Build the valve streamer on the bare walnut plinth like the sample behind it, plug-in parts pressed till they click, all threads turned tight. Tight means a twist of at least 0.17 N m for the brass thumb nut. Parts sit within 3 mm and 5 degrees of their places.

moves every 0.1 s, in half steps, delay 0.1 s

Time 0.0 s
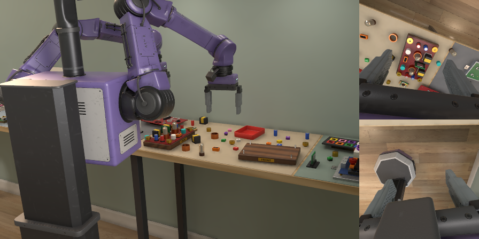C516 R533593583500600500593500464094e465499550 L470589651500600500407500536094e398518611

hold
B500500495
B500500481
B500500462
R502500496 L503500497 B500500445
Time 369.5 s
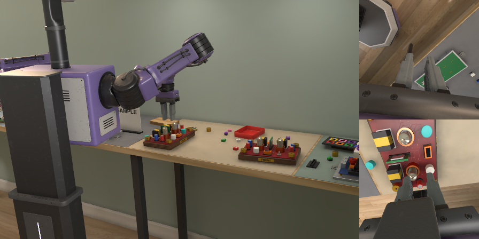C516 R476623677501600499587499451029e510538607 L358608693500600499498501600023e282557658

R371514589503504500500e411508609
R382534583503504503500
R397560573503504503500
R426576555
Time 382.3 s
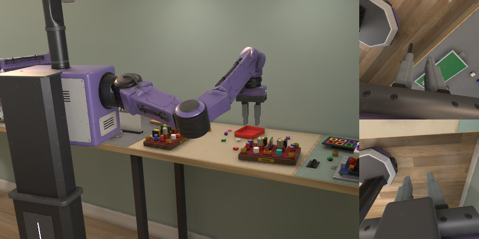C516 R555603577500600501592500460029e504578518 L358608693500600499498501600023e282558658

hold
hold
hold
hold
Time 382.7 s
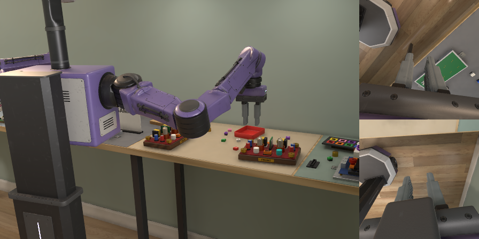C516 R555603577500600500592500460029e504578518 L358608693500600499498501600023e282558658

hold
hold
hold
hold
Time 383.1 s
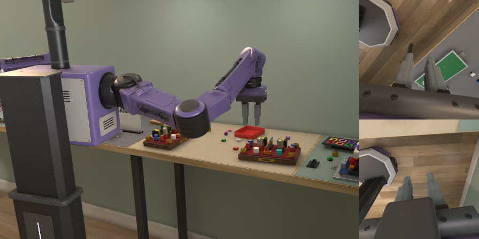C516 R555603577500600500592500460029e504578518 L358608693500600499498501600023e282558658

done
